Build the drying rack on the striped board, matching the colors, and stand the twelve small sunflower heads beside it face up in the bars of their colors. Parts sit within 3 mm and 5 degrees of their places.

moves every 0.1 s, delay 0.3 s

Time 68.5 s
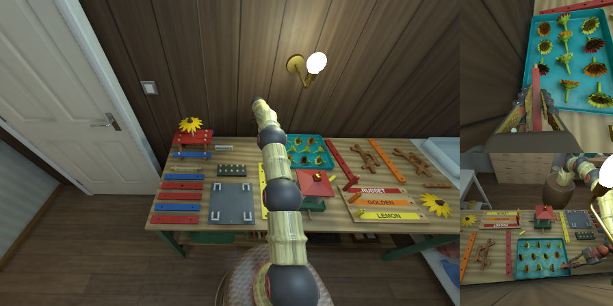C549 R571703481549586516509514401017e538617367

B477442500
B477441500
R500497497 B477440500
B477440500
B477440500
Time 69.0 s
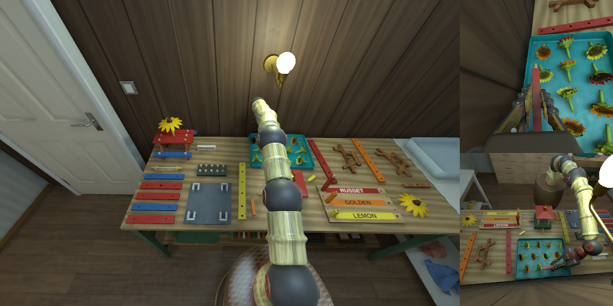C549 R570703481549586516509514401017e538617367

B477440500
B477440500
B477441500
B478443500
B479445500
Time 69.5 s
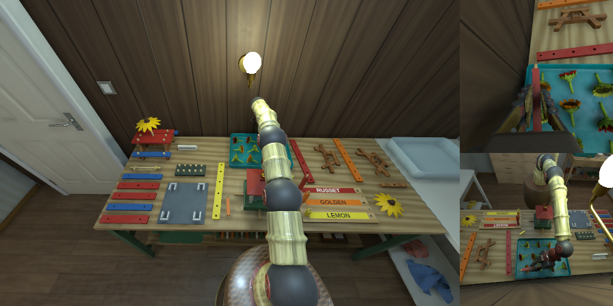C549 R570703481549586516509514401017e537617367

B479446500
B480448501
B481450501
B482453500
B483456500
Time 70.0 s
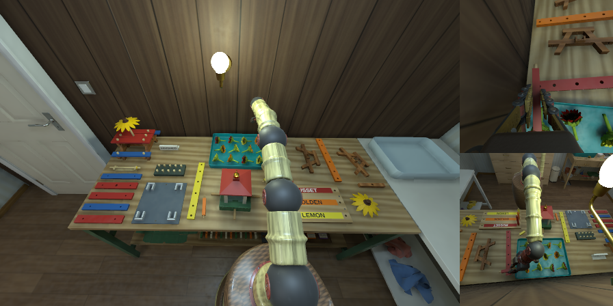C549 R570703481549586516509514401017e540617367

B484459500
B485462500
B487466500
B488469500
B490473500
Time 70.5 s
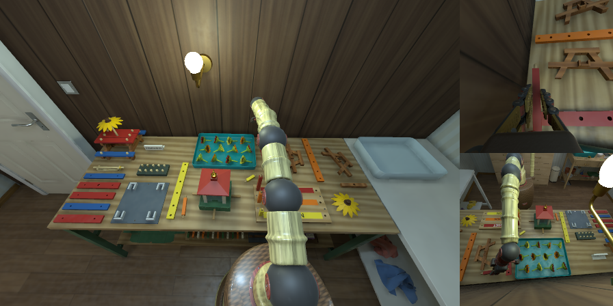C549 R570703481549586516509514401017e539617367

B491477500
B493481500
B494485500
B496489500
B497493500
